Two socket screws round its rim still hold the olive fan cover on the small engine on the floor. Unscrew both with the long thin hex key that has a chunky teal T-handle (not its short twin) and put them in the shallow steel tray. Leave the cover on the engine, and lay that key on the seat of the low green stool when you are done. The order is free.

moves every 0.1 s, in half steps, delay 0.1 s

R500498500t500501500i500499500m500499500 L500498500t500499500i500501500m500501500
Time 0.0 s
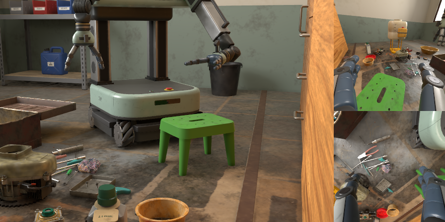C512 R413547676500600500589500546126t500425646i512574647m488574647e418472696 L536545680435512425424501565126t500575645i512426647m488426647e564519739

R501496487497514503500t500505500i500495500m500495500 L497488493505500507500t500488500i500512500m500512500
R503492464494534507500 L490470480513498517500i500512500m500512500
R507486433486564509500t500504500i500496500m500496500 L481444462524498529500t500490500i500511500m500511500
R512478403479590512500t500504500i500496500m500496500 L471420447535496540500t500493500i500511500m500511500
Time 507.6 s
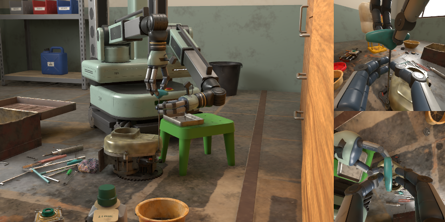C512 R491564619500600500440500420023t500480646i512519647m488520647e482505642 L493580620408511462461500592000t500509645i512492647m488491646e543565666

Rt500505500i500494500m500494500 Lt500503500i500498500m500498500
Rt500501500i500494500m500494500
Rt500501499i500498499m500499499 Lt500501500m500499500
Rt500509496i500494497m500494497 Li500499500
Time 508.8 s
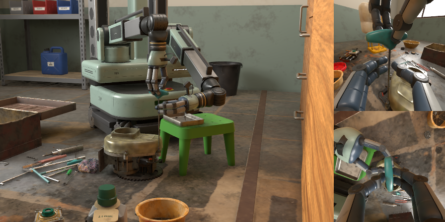C512 R491564619500600500454500411010t500486645i512513647m488513646e482505642 L493580620408511462461500592007t500513646i512489647m488489647e543565666

R499496498500364500500
R499496498500358500500
R500498500500356500500
R500498500500356500500
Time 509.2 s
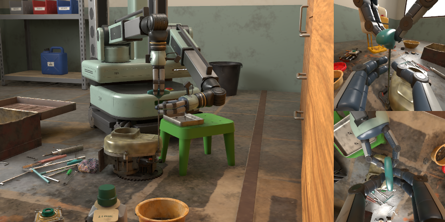C512 R491564619500600500518500402010t500486645i512513647m488513646e482505642 L493580620408511462461500592007t500513646i512489647m488489647e543565666

R502498499500356500500
R502498499500356500500
R503498501500356500500
R503498501500356500500
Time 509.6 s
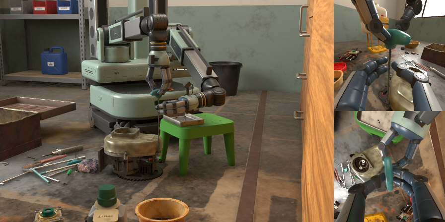C512 R491564618500600500584500445010t500486645i512513647m488513646e482505642 L493580620408511462461500592007t500513646i512489647m488489647e543565666

R503498503500356500500
R503498503500356500500
R503498503500354500500
R501498502500370500500
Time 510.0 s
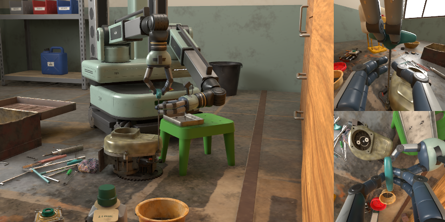C512 R491564619500600500597500523010t500486645i512513647m488513646e482505642 L493580620408511462461500592007t500513646i512489647m488489647e543565666

R501496502500400500500
R501496502500436500500
hold
R500498500498486501500
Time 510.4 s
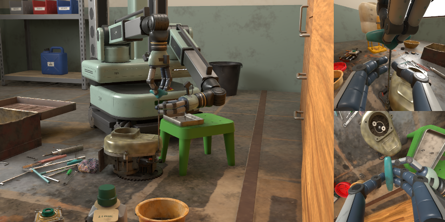C512 R492564619500600501565500576010t500486645i512513647m488513646e482505642 L493580620408511462461500592007t500513646i512489647m488489647e543565666

R500498500
hold
hold
Lt500494500i500506500m500505500
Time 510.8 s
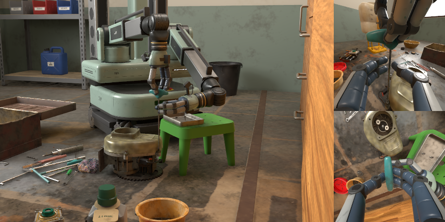C512 R492564619500600500561500580010t500486645i512513647m488513646e483505642 L493580620408511462461500592007t500513646i512489647m488489647e543565666

hold
Lt500494500i500506500m500505500
Lt500498499i500502499m500501499
Lt500494497i500504497m500504498
Lt500494496i500505497
Lt500493497i500506498m500505498
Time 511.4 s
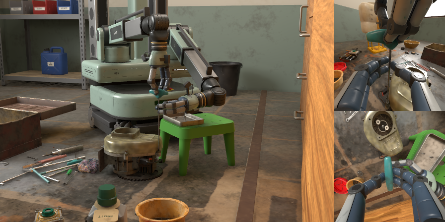C512 R492564619500600500561500579010t500485645i512513647m488513646e483505642 L493580620408511462461500592000t500509646i512492647m488492647e543565666

hold
Rt500520491i500483493
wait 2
R500496500500502500500t500510496i500491497m500492497
R500494500500504500500t500500499i500499500m500499500
R500488500500506500500t500498500i500502500m500502500
R500480500500508500500t500497500i500504500m500504500
R500470500500520500500t500495500i500507500m500506500
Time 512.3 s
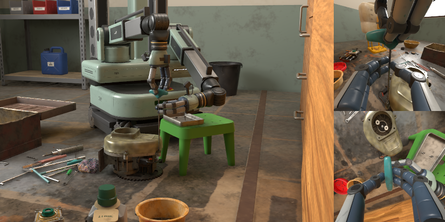C512 R492563619500600500562500578015t500483645i512515647m488515647e483504642 L493580620408511462461500592000t500509646i512492647m488492647e543565666

R500464500500538500500t500495500m500505500
R500468500500572500500t500497500i500504500
R500478500500604500500
R498488501500626500500
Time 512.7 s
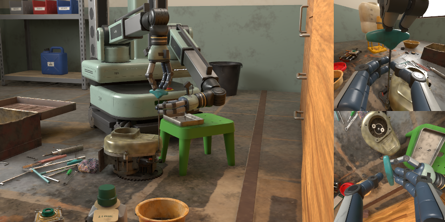C512 R492558619500600500581500559025t500478645i512520647m488520647e483500642 L493580620408511462461500592000t500509646i512492647m488492647e543565666

R498494501500636500500
R498496501500640500500
R498498501500642500500
R498498501500642500500
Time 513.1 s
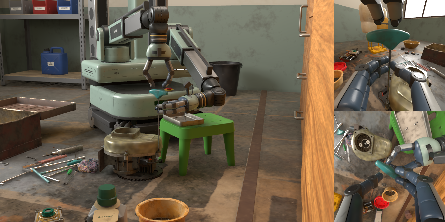C512 R491557619500600500599500487025t500478645i512521647m488520647e482499642 L493580620408511462461500592000t500509646i512492647m488492647e543565666

R498498501500642500500
R498498501500642500500
R498498501500642500500
R498498501500640500500
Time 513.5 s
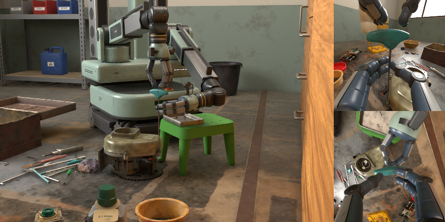C512 R491557619500600500560500420025t500478645i512521647m488520647e482499642 L493580620408511462461500592000t500509646i512492647m488492647e543565666

R500498500500640500500
R500498500500642500500
R500502500500636500500
R500514500500610500500
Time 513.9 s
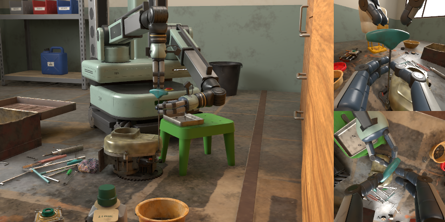C512 R491557619500600500494500400025t500478645i512521647m488520647e482499642 L493580620408511462461500592000t500509646i512492647m488492647e543565666

R500526500500576500500
R500532500500542500500
R500532500500522500500
R500522500
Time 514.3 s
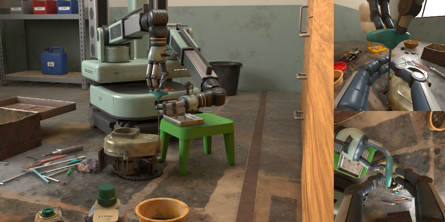C512 R491560619500600500446500416025t500478645i512521647m488520647e482502642 L493580620408511462461500592000t500509646i512492647m488492647e543565666

hold
hold
hold
hold
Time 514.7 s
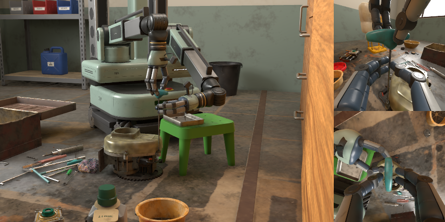C512 R491563619500600500442500418025t500478645i512521647m488520647e482505642 L493580620408511462461500592000t500509646i512492647m488492647e543565666

Rt500505500i500494500m500495500 Lt500497499i500503499m500503499
Lt500501500i500501500m500501500
Rt500505500i500494500m500495500 Lt500502500i500498500m500498500
Rt500505500i500494500m500495500 Lt500503500i500496500m500496500
Rt500505500i500494500m500495500
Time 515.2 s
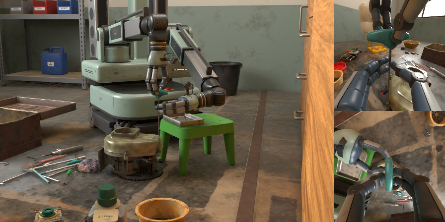C512 R491564619500600500442500418015t500483646i512515647m488515647e482505642 L493580620408511462461500592003t500511646i512491648m488491647e543565666

Rt500499500i500499499m500498500 Li500497500m500498500
Rt500508497i500493497m500494498
Rt500517492i500487494m500489495 Li500500499
Rt500523489i500483493m500484493 Lt500500499
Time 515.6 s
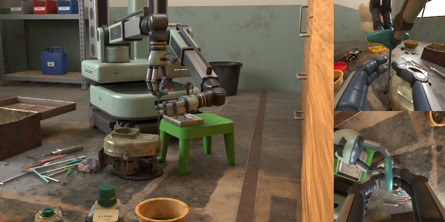C512 R491564619500600500442500418011t500484646i512513647m488513647e482505642 L493580620408511462461500592008t500513646i512488647m488488647e543565666

hold
R500498500498492501500i500483493m500484493
R500498500500478500500
R500498500500448500500
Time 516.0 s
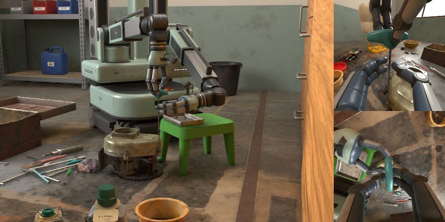C512 R491564619500600500446500416010t500485645i512513647m488513646e482505642 L493580620408511462461500592007t500513645i512488647m488488647e543565666

R500498500500412500500
R500498500500382500500
R500498500500366500500
R500498500500360500500
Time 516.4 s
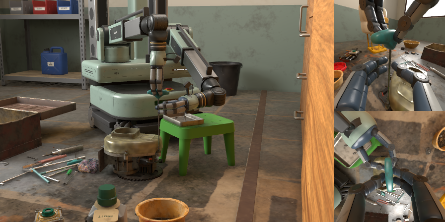C512 R491564619500600500500500400010t500485645i512513647m488513646e482505642 L493580620408511462461500592007t500513645i512488647m488488647e543565666

R500496500500358500500
R502496499500358500500
R502496499500356500500
R502498499500356500500
